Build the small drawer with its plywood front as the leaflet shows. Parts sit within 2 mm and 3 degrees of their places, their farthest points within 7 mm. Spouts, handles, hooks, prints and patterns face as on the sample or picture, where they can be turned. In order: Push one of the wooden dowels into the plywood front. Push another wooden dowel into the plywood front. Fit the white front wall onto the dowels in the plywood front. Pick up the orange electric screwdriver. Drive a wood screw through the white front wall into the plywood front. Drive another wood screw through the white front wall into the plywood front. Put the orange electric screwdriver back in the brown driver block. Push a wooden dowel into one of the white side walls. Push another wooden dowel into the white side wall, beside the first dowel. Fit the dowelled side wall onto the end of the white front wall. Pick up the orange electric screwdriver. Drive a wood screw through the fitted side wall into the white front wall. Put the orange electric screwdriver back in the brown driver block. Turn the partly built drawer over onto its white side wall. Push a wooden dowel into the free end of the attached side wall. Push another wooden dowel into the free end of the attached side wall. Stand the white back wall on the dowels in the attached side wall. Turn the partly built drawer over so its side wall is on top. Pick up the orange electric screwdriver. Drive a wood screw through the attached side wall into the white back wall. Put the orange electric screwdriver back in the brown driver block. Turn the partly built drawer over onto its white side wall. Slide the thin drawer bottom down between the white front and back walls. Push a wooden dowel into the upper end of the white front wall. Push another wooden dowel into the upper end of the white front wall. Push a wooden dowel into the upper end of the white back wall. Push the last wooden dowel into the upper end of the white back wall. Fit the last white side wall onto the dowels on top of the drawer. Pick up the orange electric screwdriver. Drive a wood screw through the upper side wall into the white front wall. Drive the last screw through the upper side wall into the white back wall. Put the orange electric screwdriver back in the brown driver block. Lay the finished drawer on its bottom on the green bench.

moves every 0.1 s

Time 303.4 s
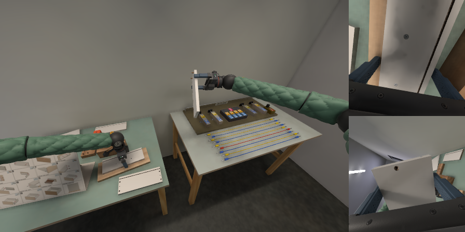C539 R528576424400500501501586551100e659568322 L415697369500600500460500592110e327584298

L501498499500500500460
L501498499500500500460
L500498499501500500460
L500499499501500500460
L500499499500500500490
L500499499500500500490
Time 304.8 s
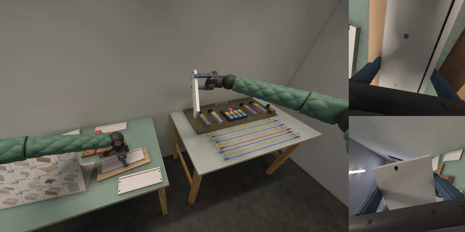C539 R528576424400500501501586551100e660567322 L415695369501600500460500592100e326584298

L500473500
L500466499
L501462498
L501459499
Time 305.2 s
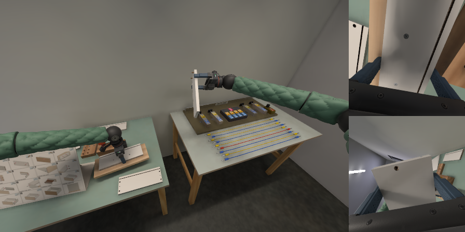C539 R528576424400500501501586551100e660567322 L415683369500600500460500592100e324578295

L501453499
L501445500e497482499
L501441500e498481500
L501440500e498481500
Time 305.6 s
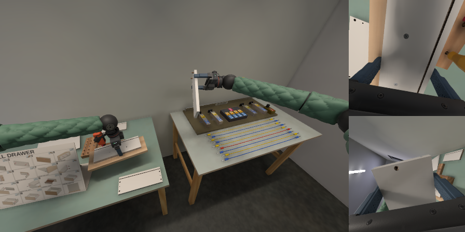C539 R528576424400500501501586551100e660567322 L415661369500600500460500592100e321571292

R501498498 L501442499e498481500
L501440499
L501439499
L501440499
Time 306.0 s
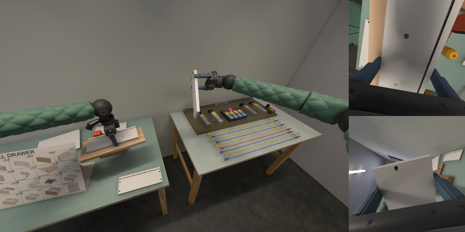C539 R528576424400500501501586551100e660568322 L415638369500600500460500592100e319563289

L501441499
L501441499e501482505
L501445499e503483506
L501448500e503484506
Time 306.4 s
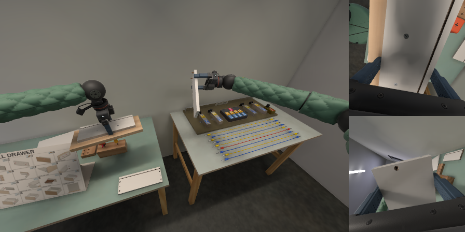C539 R528576424400500501501586551100e660568322 L415615369501600500460500592100e318556287

L501460499
L501472499
L501485500
L501493500
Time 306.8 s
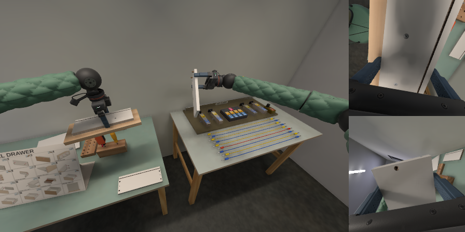C539 R528575424400500501501586551100e660567322 L415605370501600500460500592100e318551287

L501497499500500501500
hold
hold
hold
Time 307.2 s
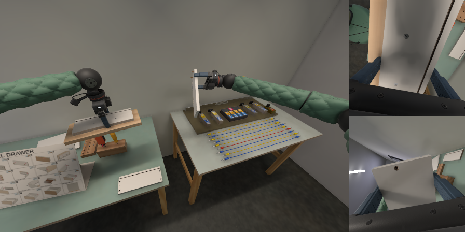C539 R528575424400500501501586551100e660567322 L415605369500600500460500592100e318551287

B500502502
B501507505
B501514509
B502520512
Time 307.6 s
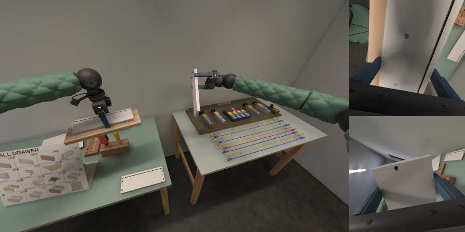C539 R527575424400500501500586551100e659567321 L414605370499600500460500592100e317551288

B502524516
B502529520
B502535524
B503540526
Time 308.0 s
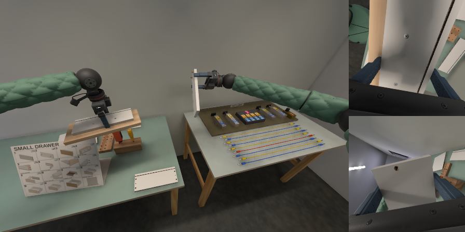C539 R528575424400500501500586551100e662567320 L414605369500600500460500592100e320551288

B503543529
B503547533
B503552536
B504554536
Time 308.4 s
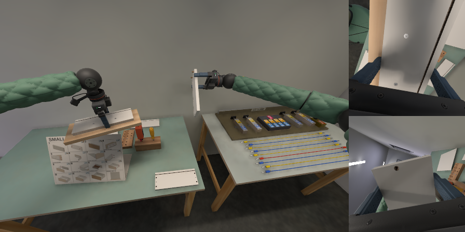C539 R528575424400500501500586551100e659567321 L414605369500600500460500592100e317551287

B504557539
B503558540
B503561541
B503562542
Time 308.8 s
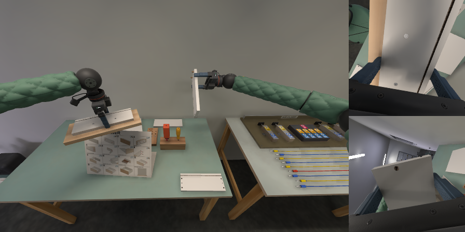C539 R528575424400500501500586551100e664567318 L415605369500600500460500592100e322551289

B504562542
B504561542
B503560541
B503560541
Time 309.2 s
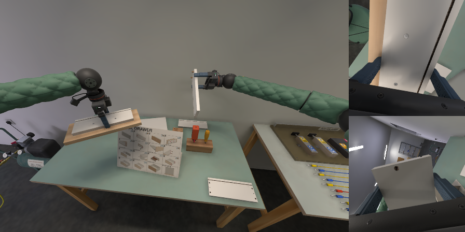C539 R528575424400500501501586551100e665567319 L415606369500600500460500592100e322551289

B503558539
B503556538
B503552535
B503549533
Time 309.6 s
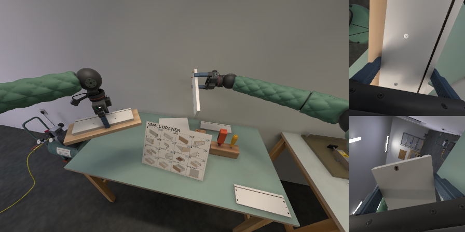C539 R528575424400500501501586551100e661567321 L415606369500600500460500592100e319551287

B503546531
B503541528
B503537526
B502533523
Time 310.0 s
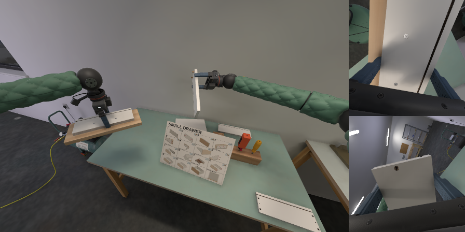C539 R528575424400500501501586551100e663567320 L415605369500600500460500592100e321551289

B502527518
L502495498 B502522515
B501516511
B501511507
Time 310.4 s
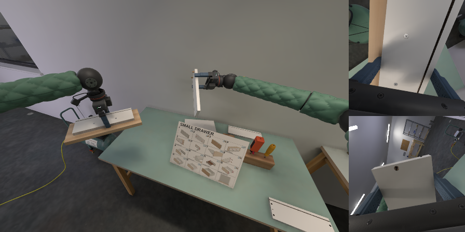C539 R529575424400500501501586551100e662567321 L416605369500600500460500592100e320551288

hold
hold
hold
hold
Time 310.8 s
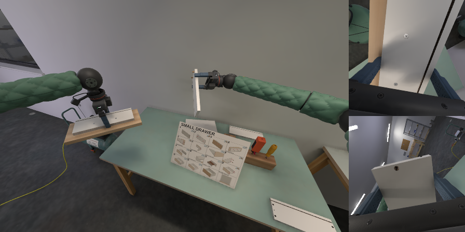C539 R529575424400500501500586551100e660567321 L415605369500600500460500592100e318551288

hold
hold
hold
hold
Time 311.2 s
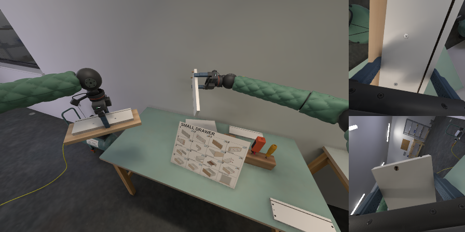C539 R528575424400500501501586551100e660567322 L415605369500600500460500592100e318551287

hold
hold
R502498498500500500500 L504498501501503499500
L507500504503506498500
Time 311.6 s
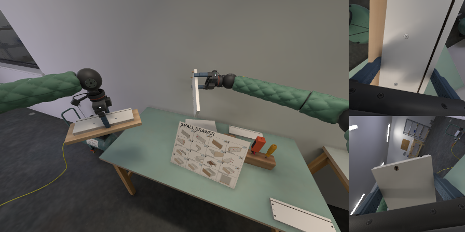C539 R528575424400500501501586551100e660567322 L415606370501600502463499593100e318552287

L511503507505509498500
L514505510506512497500
L517507513508514496500
L517508513508515496500
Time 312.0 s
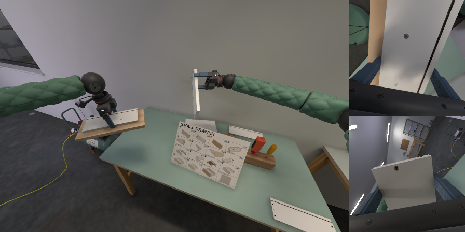C539 R528575424400500501501586551100e660567322 L420609375507599509477492597100e319554289

L518508513509516497500
R501498498 L518507513510516497500
L518507513510515498500
L518507514510515498500e506505513
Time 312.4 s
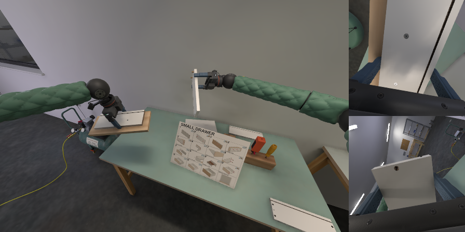C539 R528575424400500501501586551100e660567322 L429615382515596522503477597100e320557291

L518508514511515499500e507505513
L518507514511515499500e507507513
Re493501507 L518507513511515499500e507509513
L518507513512514500500e507508513
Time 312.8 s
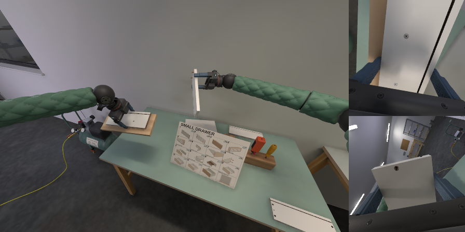C539 R528575424400500501501586551100e660567321 L436620388524592533524462589100e321559294

L517508513513514500500
L518506513513514500500
L517506513513514501500
L517508513513513502500
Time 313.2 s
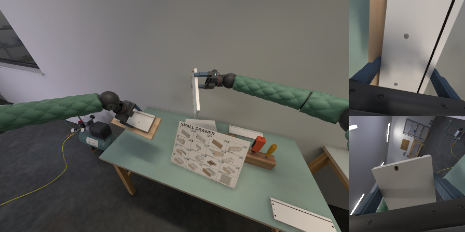C539 R528575424400500501501586551100e660566321 L443624395531585544541447574100e323562297

L517508513513513502500
L518507513513513502500
L517506513514512502500
L517506513515512503500
